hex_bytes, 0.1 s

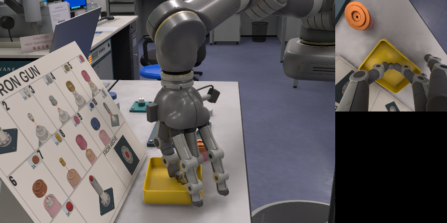R 13 397 736, 0 100 0, 57 0 -82, 11, tips 0 -18 175, 30 95 176, 0 16 178, -30 95 176. Camera 427, -1 34 94, 100 2 0

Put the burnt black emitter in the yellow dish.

800800800800800800FFF800800800800800800800800800800800800
